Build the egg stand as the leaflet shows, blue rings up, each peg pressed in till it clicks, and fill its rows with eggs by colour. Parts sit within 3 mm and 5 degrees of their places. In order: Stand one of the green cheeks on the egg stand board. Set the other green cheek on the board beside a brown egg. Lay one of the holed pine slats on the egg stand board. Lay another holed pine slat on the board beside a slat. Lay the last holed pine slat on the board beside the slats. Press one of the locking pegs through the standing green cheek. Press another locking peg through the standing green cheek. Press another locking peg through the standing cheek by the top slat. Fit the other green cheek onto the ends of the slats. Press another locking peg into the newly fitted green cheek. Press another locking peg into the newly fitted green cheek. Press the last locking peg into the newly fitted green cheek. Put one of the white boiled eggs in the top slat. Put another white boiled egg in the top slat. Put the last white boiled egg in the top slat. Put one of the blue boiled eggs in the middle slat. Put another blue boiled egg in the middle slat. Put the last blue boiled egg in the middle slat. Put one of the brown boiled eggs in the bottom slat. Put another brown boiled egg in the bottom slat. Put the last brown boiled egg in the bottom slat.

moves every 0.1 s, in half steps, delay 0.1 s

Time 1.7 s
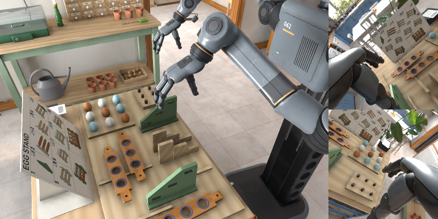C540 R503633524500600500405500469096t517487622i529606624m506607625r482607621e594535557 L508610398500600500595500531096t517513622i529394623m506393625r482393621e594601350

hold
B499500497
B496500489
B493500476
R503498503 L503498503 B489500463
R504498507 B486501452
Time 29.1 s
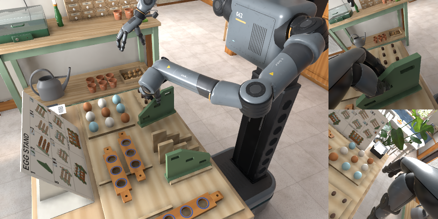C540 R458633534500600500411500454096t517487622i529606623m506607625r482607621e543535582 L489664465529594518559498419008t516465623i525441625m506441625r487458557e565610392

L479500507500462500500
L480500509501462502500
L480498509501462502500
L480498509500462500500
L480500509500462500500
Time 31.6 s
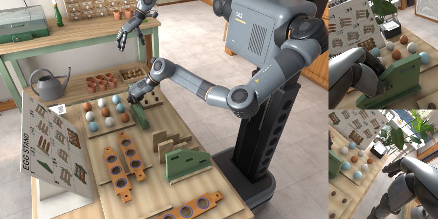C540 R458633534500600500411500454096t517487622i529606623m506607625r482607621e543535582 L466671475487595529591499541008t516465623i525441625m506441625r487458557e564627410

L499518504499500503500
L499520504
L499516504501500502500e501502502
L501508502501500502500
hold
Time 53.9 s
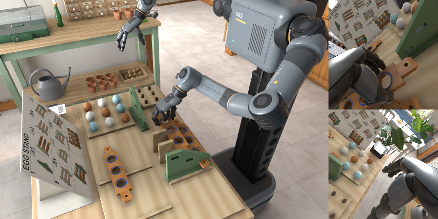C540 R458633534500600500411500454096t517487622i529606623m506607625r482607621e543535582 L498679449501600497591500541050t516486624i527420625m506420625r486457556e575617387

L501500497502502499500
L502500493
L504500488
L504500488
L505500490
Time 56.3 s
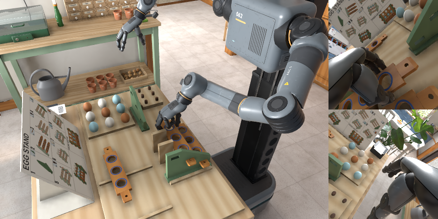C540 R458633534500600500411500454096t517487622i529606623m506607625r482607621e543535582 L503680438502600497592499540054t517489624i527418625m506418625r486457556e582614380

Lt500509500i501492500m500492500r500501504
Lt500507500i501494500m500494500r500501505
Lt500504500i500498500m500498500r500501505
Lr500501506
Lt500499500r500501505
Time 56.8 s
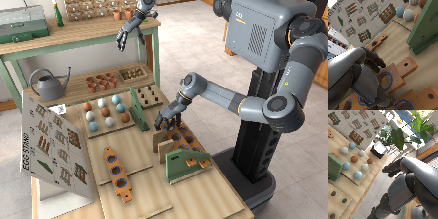C540 R458633534500600500411500454096t517487622i529606623m506607625r482607621e543535582 L503680438502600497592499540069t516496624i527411625m506411625r487459561e582614380

Lr500501504
hold
Lr500500501
hold
L500488500i500499500m500499500
L500466500
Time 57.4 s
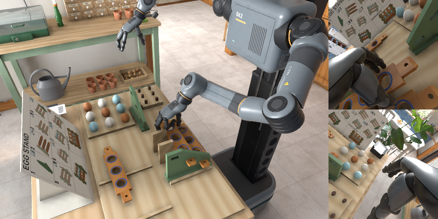C540 R458633534500600500411500454096t517487622i529606623m506607625r482607621e543535582 L503680438502600497592499540067t516495624i527412625m506412625r487460566e582614380

L492444488
L477432468e498456482
L458440444
L442458427497498499500
L433476415
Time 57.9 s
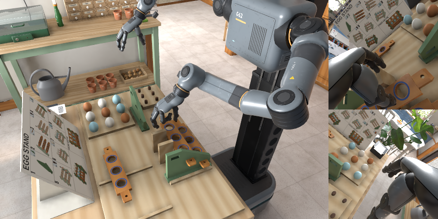C540 R458633534500600500411500454096t517487622i529606623m506607625r482607621e543535582 L499668434502600497592499540068t516495624i527411625m506411625r487460566e582606377

L432488411
L432496411e491480499
L432502411500498500500e486482503
L432508411e478490510
L433518413498498501500
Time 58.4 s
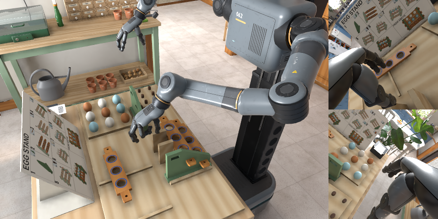C540 R458633534500600500411500454096t517487622i529606623m506607625r482607621e543535582 L480664409504600496591498541068t516495624i527411625m506411625r487460566e580601376

L436530416
L437540420498498501500
L444546428
L455548441
L469546458
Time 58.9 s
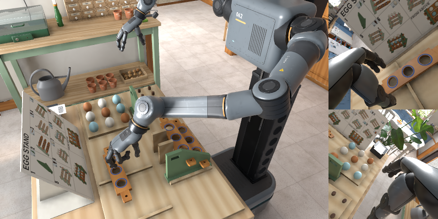C540 R458633534500600500411500454096t517487622i529606623m506607625r482607621e543535582 L462672387505600495590497543068t516495624i527411625m506411625r487460566e570603384

L484542476
L493532492
L499518498
hold
hold
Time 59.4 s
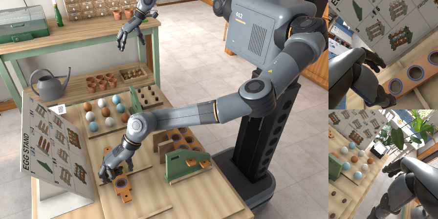C540 R458633534500600500411500454096t517487622i529606623m506607625r482607621e543535582 L457681381505600495591498542068t516495624i527411625m506411625r487460566e566608390

L500500500
L499512503500498500500
L497532505499498498500
L498548507e484516528
L497552505
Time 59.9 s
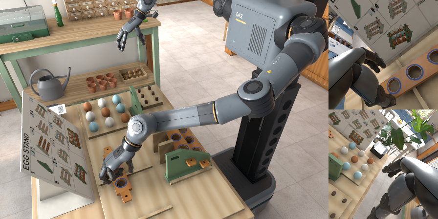C540 R458633534500600500411500454096t517487622i529606623m506607625r482607621e543535582 L457683381505600495590498543068t516495624i527411625m506411625r487460566e565609392

L499544503498498501500
L501536502
L502522499
L502510499
hold
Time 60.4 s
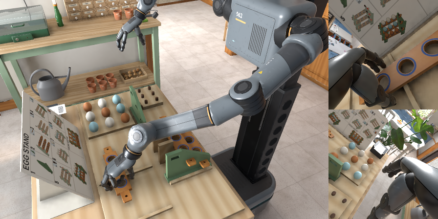C540 R458633534500600500411500454096t517487622i529606623m506607625r482607621e543535582 L457695382505600494590498544068t516495624i527411625m506411625r487460566e562614399

hold
Lt500495500i500505500m500506500
Lt500490500i499510500m500511500
Lt500489500i499511500m500512500
Lt500490500i499510500m500505500
Lt501496500i500502500m500503499
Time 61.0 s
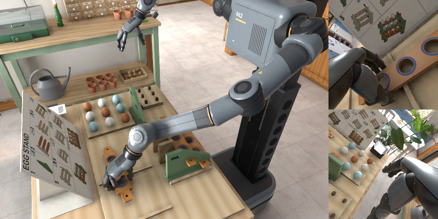C540 R458633534500600500411500454096t517487622i529606623m506607625r482607621e543535582 L457695382505600494590498544053t516489624i527419625m506419625r487460566e562614399

Lt502481498i499507499m500509498r500500498
Lt503468493i499514497m500515495r500500497
Lt503463491i499517497m500518495
L500486500t503462490i498520496m500520494r500500497
L500458500t503463490r500500497
L502430506
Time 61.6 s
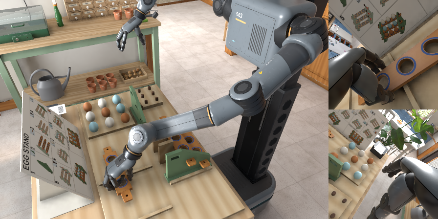C540 R458633534500600500411500454096t517487622i529606623m506607625r482607621e543535582 L457695382505600494590498544050t517487624i527420625m506420625r487460564e562614398

L508414518503502501500t504464491i499519497r500500497
L522416539505502503500t504466491i499518497m500519495e533458442
L542430562508502504500t503467492i499517497m500518495r500499497e545464440
L558446578509502503500t503469493m500517496
L567456579509502501500t503470493i499515497m500516496r500499498
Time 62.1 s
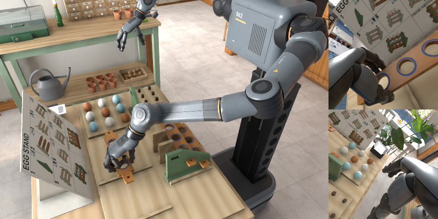C540 R458633534500600500411500454096t517487622i529606623m506607625r482607621e543535582 L462675389503600496590499543050t516487624i527421625m506421624r487459559e570605385

L574462576506502500500t503471494i499515498r500499499
L581468572504502501500r500499499e550490466
L585474566504500501500t503471494r500499499e547492471
L589480563506500500500e547496476
L582488555e544496479
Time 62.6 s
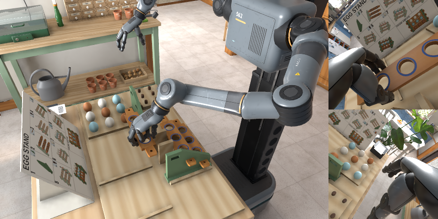C540 R458633534500600500411500454096t517487622i529606623m506607625r482607621e543535582 L479665407500600500591500542050t516487624i526421625m506421625r487458557e584602374

L571500542504502499500e537502485
L549514521e528506490
L523528499e516508497
L503528491
hold
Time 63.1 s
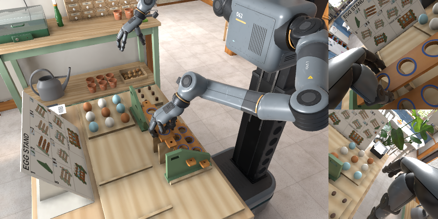C540 R459633534500600500411500454096t517487622i529606623m506607625r482607621e543535582 L497666417499600503591499542050t516487624i527421625m506421625r486457556e593603371

hold
hold
hold
hold
L500506494
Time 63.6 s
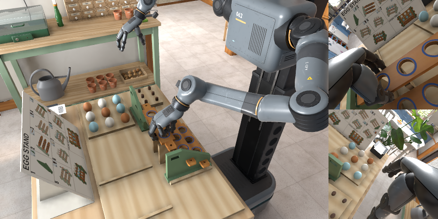C540 R458633534500600500411500454096t517487622i529606623m506607625r482607621e543535582 L497668416500600504591499542050t516487624i527421625m506421625r486457556e593604371

L499510490501500502500
L500512487503500501500
L501510489503500501500
L500506494
hold
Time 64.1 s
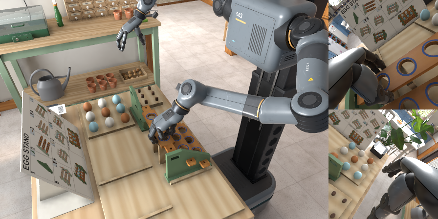C540 R458633534500600500411500454096t517487622i529606623m506607625r482607621e543535582 L497670414499600505591499541050t516487624i527421625m506421625r486457556e594604371

L500500500
Lt504470493
hold
L501500497
L504500492
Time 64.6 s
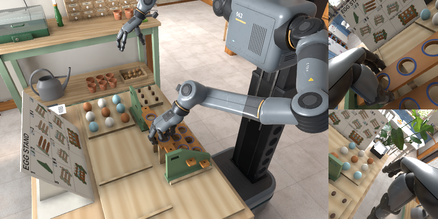C540 R458633534500600500411500454096t517487622i529606623m506607625r482607621e543535582 L497670414499600505591499542050t517487624i527420625m506421625r486457556e595605371

L506500487t503469493i499516497m500517496
L509500482498502501500
L511500477
L513500475
L513500475
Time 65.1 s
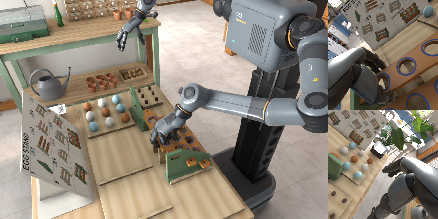C540 R458633534500600500411500454096t517487622i529606623m506607625r482607621e543535582 L499671409499600504591499541050t517487624i527421625m506421625r486457556e598604370

L513500475499500498500
L511500477
L508500480
hold
hold
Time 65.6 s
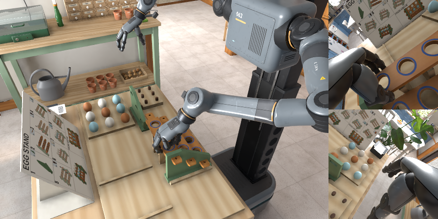C540 R458633534500600500411500454096t517487622i529606623m506607625r482607621e543535582 L501671403500600504591499541050t517487624i527421625m506421625r486457556e602601368

hold
L499500498t501484498i499508499m500508498
Lt500499500i500501500m500501500
Lt500501500i500499500m500499500
Lt500501500i500498500m500498500
Lt500501500i500498500m500498500
Lt500502500i500497500m500497500
Lt500508500i501492500m500492500r500501504
Lt500506500i501494500m500494500r500501505
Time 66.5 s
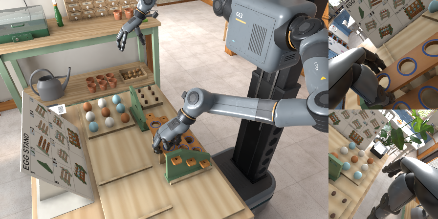C540 R458633534500600500411500454096t517487622i529606623m506607625r482607621e543535582 L501671403500600504591499541057t517491624i527418625m506418625r486457556e602601368

Lt500503500i500497500r500500506
Lt500499500r500501505
Lr500501505
hold
hold
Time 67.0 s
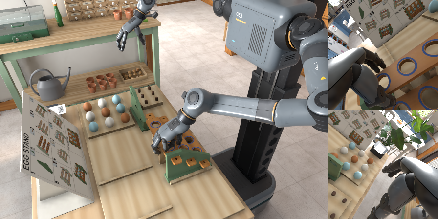C540 R458633534500600500411500454096t517487622i529606623m506607625r482607621e543535582 L501671403500600504591499541067t517495624i527412625m506412625r487459564e602601368

L501478502e499482496
L501456502
L500450500
L501460502r500501501
L502476499
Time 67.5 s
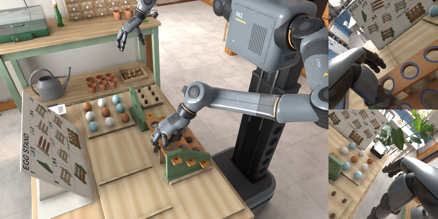C540 R458633534500600500411500454096t517487622i529606623m506607625r482607621e543535582 L501664403500600504591499541067t517495624i527412625m506412625r487459566e603597367

hold
hold
hold
Li500499500m500501500
Lt500504500i500495500m500513496
Lt500511500i501489500m500534481
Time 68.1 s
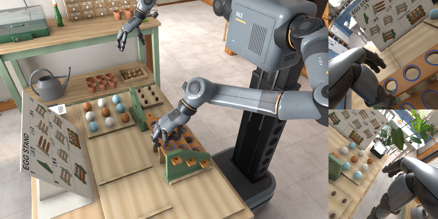C540 R458633534500600500411500454096t517487622i529606623m506607625r482607621e543535582 L502661403500600504591499541066t517495624i527412625m506413625r487460567e603596367

Lt500515499i501488500m500539463
Lt500514498i501488499m500528461
Lm500511474
hold
Lm500501494
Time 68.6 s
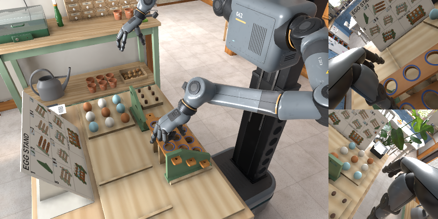C540 R458633534500600500411500454096t517487622i529606623m506607625r482607621e543535582 L502661403500600504591499541070t516512622i529396624m506456582r487460567e603596367

Lm500500496
L497500511t500495502i499505501m500500497
L496502531t500489502i499511501
L493504555t500489501i499510500
L492504577503502501500t500490501i499507499
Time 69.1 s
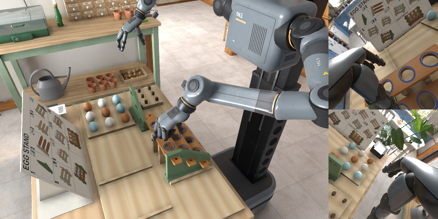C540 R458633534500600500411500454096t517487622i529606623m506607625r482607621e543535582 L501661407500600504591499541058t517505624i528406626m506456575r487460567e601597367

L491504592504502501500t500489500i499507499e451524518
L489504601504502499500t500488500i499510500e439526527
L488504603504502499500t500490500i499511500e437528532
L488504603503504501500t500490500i499511500e439530537
L489504605503504501500t500490500i499511500e438530542
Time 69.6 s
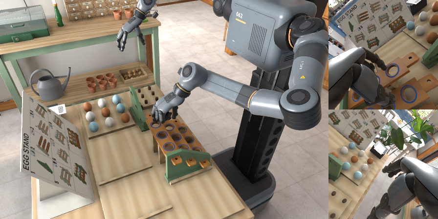C540 R458633534500600500411500454096t517487622i529606623m506607625r482607621e543535582 L499662430500600507592497539037t517491624i527418625m506456575r487460567e588604373

L489504605504502501500t500492500i499512500e438528548
L488504603504502501500t500493500i499506500e440526554
L488506603504502501500t500492500i499505500e441524558
L490512602504502501500t501493499i499510498m500500499r500500499e445524563
L490516602504502501500t500499500i500502500r500499500e449524568
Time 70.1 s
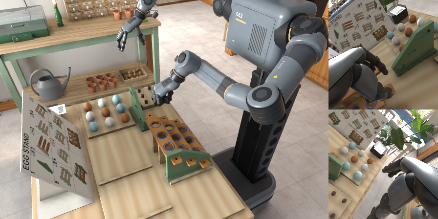C540 R458633534500600500411500454096t517487622i529606623m506607625r482607621e543535582 L496664458499600510593497537018t517478624i525432625m506456575r487460567e571611387

L490520602504502501500t500499500i500501500e455524572
L489528601504502501500t500499500i501496500e460524575
L488532597504504501500i500498500e464522575
L491536592i500498500m500500501e472522575
L491536581503502501500e479518570
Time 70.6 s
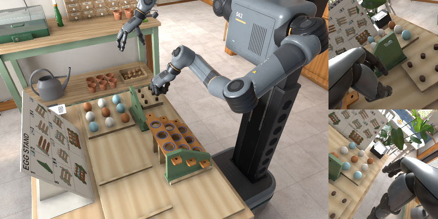C540 R458633534500600500411500454096t517487622i529606623m506607625r482607621e543535582 L493671488500599513594496534013t517474624i525434625m506456574r487459567e559617406

L493538568504502501500e486516559
L495536548
L499536528
L499526511
L501512502
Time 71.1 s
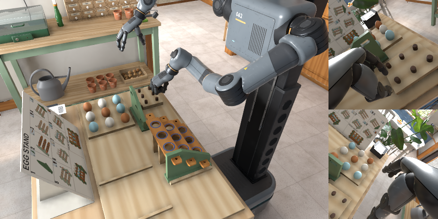C540 R458633534500600500411500454096t517487622i529606623m506607625r482607621e543535582 L491681502500599515594495533013t517474623i525433625m506456575r487459567e556622421

hold
hold
hold
L492516507
L485530511
L484538514
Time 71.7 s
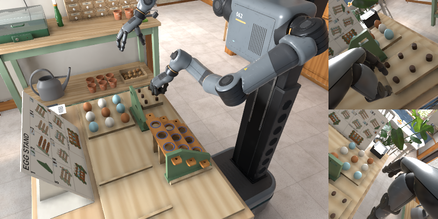C540 R458633534500600500411500454096t517487622i529606623m506607625r482607621e543535582 L491682502500599515594495533013t517474623i525433625m506456575r487459567e556623423

L487536511501500502500
L494532506
L499524503e501502508
L500512500
hold
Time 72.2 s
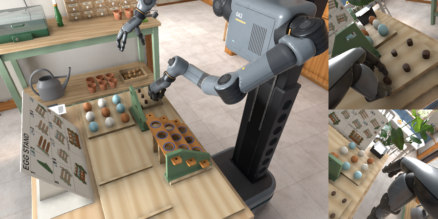C540 R458633534500600500411500454096t517487622i529606623m506607625r482607621e543535582 L488691505499599515594496533013t517474623i525433625m506456575r487459567e557625428

hold
L500500500
Lt500497500i500502500
Lt500495500i500505500
hold
Lt500496500i500505500
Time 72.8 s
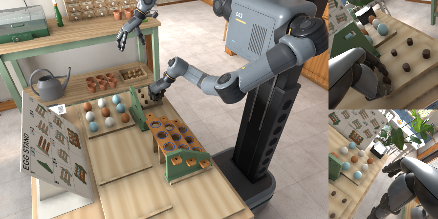C540 R458633534500600500411500454096t517487622i529606623m506607625r482607621e543535582 L488692505499599515594496533008t517471624i525436625m506456575r487459567e557625428

Lt500496500i500505500
Lt500496500i500505500
Lt500498499i500503499
Lt500493498i499508497m500500498r500500498
Lt501487495i499513494m500500497r500500497
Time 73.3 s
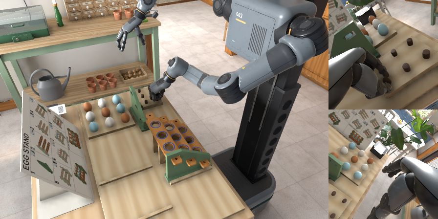C540 R458633534500600500411500454096t517487622i529606623m506607625r482607621e543535582 L488692505499599515594496533004t517468624i525440625m506456575r487459567e557625428

Lt502485495i499514494r500500497
L500496500t503485495i499514494m500500497r500500497
L500472500i499514495m500500497r500500497
L502446493m500500497r500500497
L506436468500498500500m500500497r500500497
